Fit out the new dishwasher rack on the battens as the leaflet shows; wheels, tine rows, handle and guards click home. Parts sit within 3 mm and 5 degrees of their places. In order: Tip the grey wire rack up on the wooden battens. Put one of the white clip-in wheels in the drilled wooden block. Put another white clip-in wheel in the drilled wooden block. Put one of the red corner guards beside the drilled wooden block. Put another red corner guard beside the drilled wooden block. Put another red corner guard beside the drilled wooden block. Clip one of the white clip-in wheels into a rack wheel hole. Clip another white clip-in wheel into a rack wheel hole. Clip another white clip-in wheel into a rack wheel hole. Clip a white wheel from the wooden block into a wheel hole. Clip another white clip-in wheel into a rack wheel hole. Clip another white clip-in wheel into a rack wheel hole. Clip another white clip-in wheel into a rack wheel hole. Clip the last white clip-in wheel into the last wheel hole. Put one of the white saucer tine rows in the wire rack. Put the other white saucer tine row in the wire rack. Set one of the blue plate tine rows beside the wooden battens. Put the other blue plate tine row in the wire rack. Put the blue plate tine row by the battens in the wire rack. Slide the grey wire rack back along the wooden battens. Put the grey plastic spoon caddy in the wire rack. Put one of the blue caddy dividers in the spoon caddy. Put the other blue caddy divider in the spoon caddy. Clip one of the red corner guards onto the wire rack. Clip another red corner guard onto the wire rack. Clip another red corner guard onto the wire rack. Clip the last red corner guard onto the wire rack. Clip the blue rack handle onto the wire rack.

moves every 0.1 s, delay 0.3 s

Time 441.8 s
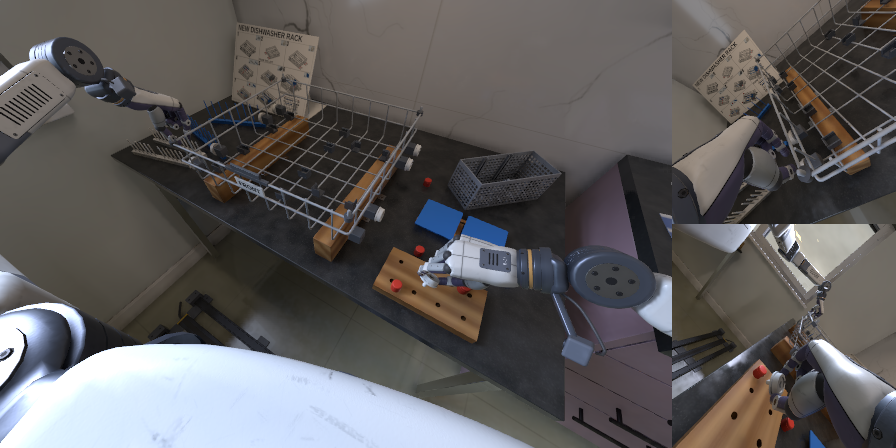C551 R547605301469591527410462523017t515524624i516568625m506545563r490542556l478542551e641560226 L397586391500600500451500413005t515468625i515439626m506456574r490460566l478461560e372551291

R495500506489513506500
R495500506489513507500
R495501506488514507500
R496501506488514507500
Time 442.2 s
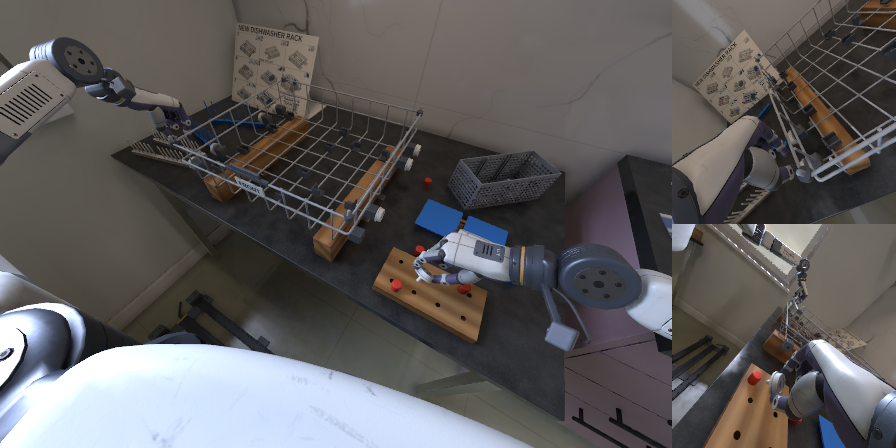C551 R545604304464592517423460549017t515524624i516568625m506545563r490542556l478542551e640559229 L397586391500600500451500413005t515468625i515439626m506456574r490460566l478461560e372551291

R495501505489513507500
R495501505489513506500
R495501506488513506500
R495500506488514507500
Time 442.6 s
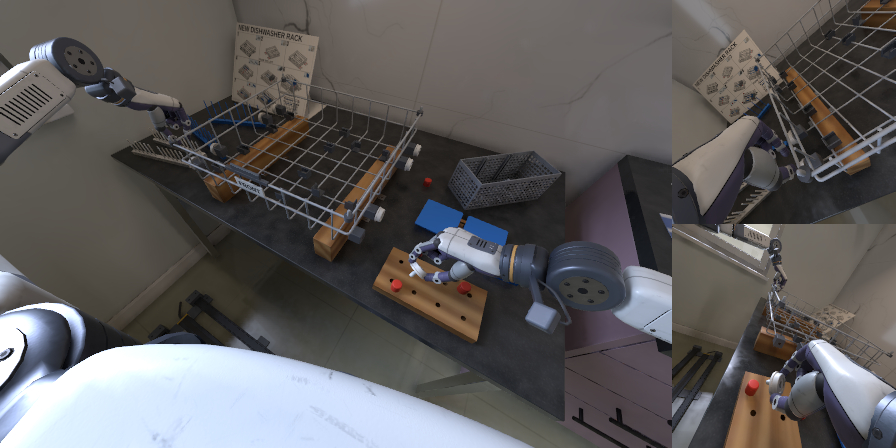C551 R543605306457590510438463570017t515524624i516567625m506545563r490542556l478542551e640558232 L397586391500600500451500413005t515468625i515439626m506456574r490460566l478461560e372551291

R496501506489514507500
R496501505489513507500
R495501505488513507500
R495501506488513507500
